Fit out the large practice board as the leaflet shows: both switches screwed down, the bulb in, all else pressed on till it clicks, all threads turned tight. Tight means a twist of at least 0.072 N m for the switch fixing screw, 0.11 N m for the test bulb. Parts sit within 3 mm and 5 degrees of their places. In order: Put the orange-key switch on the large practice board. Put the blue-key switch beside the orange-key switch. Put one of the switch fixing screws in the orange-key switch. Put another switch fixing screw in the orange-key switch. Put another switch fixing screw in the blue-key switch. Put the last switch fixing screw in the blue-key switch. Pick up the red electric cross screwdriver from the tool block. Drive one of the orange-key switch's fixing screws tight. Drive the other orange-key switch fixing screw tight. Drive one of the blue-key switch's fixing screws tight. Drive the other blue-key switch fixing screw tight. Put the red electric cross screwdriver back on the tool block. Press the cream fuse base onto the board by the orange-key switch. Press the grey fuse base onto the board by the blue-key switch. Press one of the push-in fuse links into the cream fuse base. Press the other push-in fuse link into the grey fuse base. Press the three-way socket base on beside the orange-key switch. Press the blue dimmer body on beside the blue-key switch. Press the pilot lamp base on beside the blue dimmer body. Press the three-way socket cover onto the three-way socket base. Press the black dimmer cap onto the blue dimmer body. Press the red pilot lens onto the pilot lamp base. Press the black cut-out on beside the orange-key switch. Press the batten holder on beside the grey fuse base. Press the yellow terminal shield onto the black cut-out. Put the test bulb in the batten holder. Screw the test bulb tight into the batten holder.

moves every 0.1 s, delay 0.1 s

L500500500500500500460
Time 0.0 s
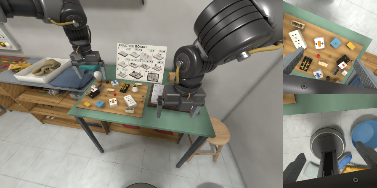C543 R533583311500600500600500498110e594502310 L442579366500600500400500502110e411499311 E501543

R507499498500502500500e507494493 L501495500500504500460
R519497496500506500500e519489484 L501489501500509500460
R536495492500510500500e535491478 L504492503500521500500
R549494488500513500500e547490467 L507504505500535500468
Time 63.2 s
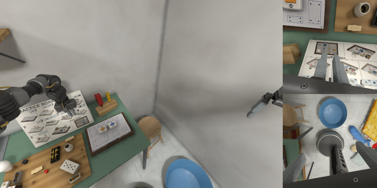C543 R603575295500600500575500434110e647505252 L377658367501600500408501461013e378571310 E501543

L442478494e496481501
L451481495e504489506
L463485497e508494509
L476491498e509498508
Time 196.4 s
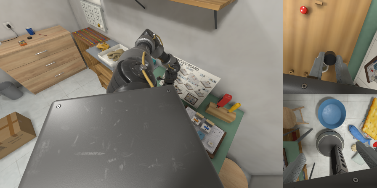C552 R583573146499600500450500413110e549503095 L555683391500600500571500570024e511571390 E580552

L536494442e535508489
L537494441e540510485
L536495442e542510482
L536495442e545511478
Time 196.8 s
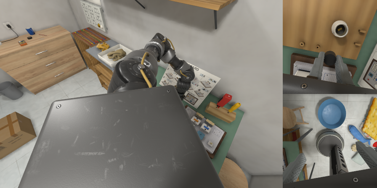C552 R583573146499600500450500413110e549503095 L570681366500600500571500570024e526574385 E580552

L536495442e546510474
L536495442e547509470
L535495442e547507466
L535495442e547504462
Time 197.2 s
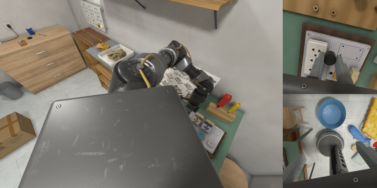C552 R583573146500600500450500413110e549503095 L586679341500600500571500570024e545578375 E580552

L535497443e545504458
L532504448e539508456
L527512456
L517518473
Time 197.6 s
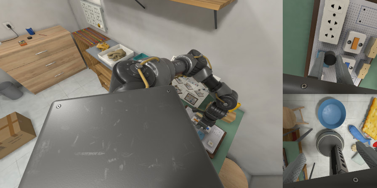C552 R583573146500600500450500413110e549502095 L600678318499600500571501570024e564580357 E580552

L507518489
L501512498
hold
hold
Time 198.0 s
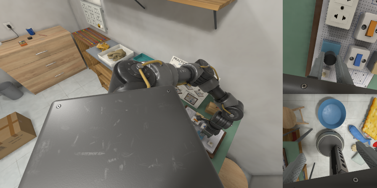C552 R583573146499600500450500413110e549503095 L605685311499600500571501570024e568585349 E580552

hold
hold
hold
L501499500
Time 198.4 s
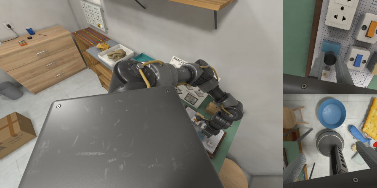C552 R583573146499600500450500413110e549503095 L605685311500600500571501570024e568586349 E580552

hold
hold
hold
hold
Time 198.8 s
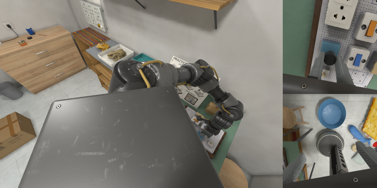C552 R583573146499600500450500413110e549503095 L605685310500600500571501570024e568585349 E580552

L500501499
L500503499
L500505500
L500506500
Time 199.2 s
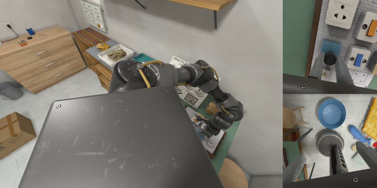C552 R583573146499600500450500413110e549503095 L605685310500600500571501570024e568586348 E580552

L500506499
L500506500
L500505500500500499500
L500505500
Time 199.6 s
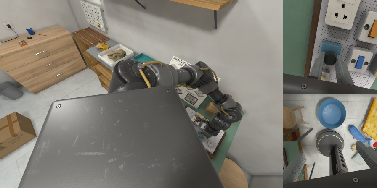C552 R583573146499600500450500413110e549503095 L605688310499600500571501570024e568587347 E580552

L500505500
L500506500
L500506500
L500506500
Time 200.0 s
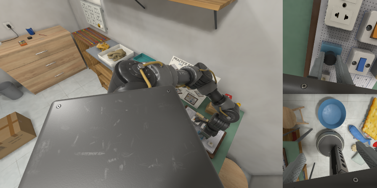C552 R583573146499600500450500413110e549503095 L605690310500600500571500570024e568589347 E580552

L501508499
L501500500500500500500
hold
hold
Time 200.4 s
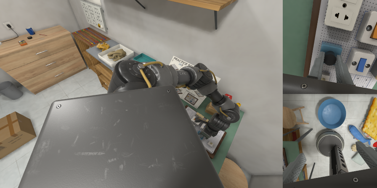C552 R583573146500600500450500413110e549503095 L605690310500600500571500570024e568589347 E580552

hold
hold
hold
hold
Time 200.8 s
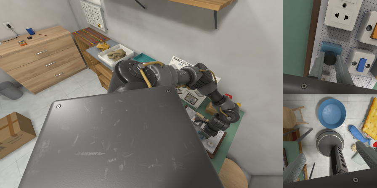C552 R583573146500600500450500413110e549503095 L605690311500600500571500570024e568589347 E580552

L501499499
hold
hold
L501498499500500500510
L501498499500500500507
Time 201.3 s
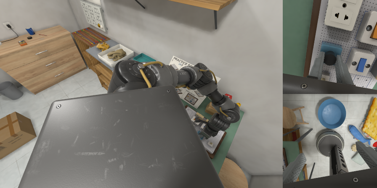C552 R583573146499600500450500413110e549503095 L605690310500600500571500570024e568589347 E580552

hold
hold
L499498501
L499489501
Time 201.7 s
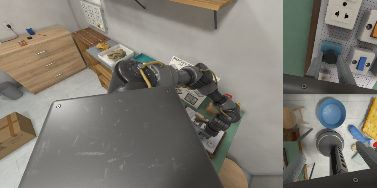C552 R583573146499600500450500413110e549503095 L605689310500600500571500570031e568589347 E580552

L496478504
L484474516
L469478531
L460487541
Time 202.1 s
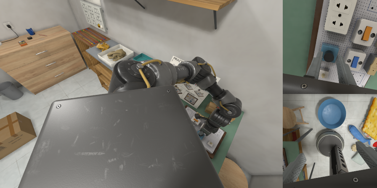C552 R583573146499600500450500413110e548503095 L600681315500600500571500570031e566584353 E580552

L455497545e460491543
L453503547e456491541
L454504546
L455504545
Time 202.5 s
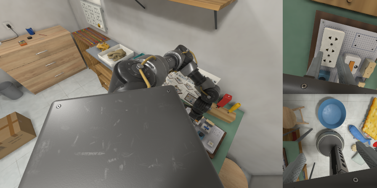C552 R583573146499600500450500413110e549503095 L583680333500600500571500570031e550580370 E580552

L454503545
L454503545
L454504546
L454504546
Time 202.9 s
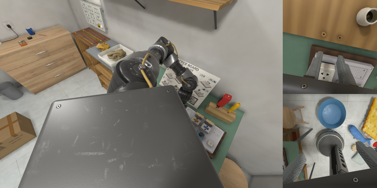C552 R583573146499600500450500413110e549503095 L563681352500600500571500570031e528576384 E580552

L454504546
L454504546
L455503545
L455504545
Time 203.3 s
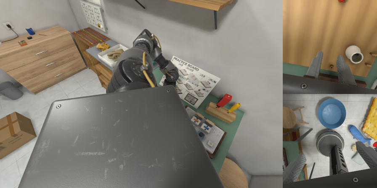C552 R583573146499600500450500413110e549503095 L544683372500600500571500570031e507570391 E580552

L456507545
L461513540
L469518531
L481520519
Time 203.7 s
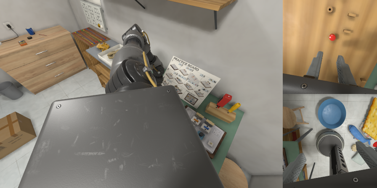C552 R583573146500600500450500413110e549503095 L527687389500600500571500570031e494565392 E580552

L493518508
L499511502
hold
L500500499
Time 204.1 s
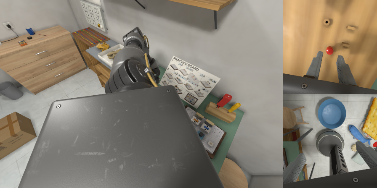C552 R583573146499600500450500413110e549503095 L523693393500600500571500570031e494568392 E580552

hold
hold
hold
L500507500e507503500
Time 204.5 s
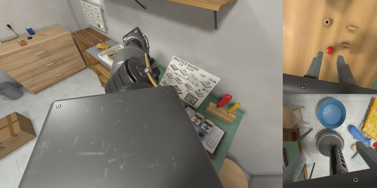C552 R583573146500600500450500413110e549503095 L523693393500600500571500570031e494568392 E580552

L500515501
L500519501
L499518500
L500515500
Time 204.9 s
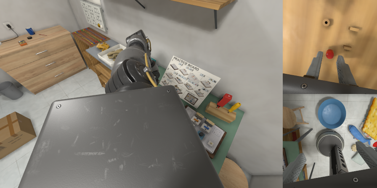C552 R583572146499600500450500413110e549502095 L523699393500600500571500570031e497571391 E580552

L499510500
hold
L500501500
L500500500
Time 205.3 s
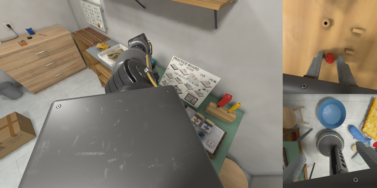C552 R583572146499600500450500413110e549502095 L523702393500600500571500570031e500574390 E580552

L500500500500501500469
hold
L500500500500500500500
hold
hold
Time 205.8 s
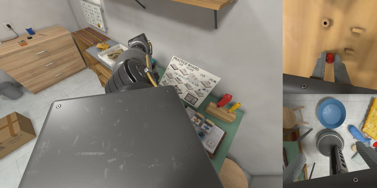C552 R583572146499600500450500413110e549502095 L523702393500600500572500570018e500574390 E580552

hold
L501488499
L504475496
L517470482
L532473467
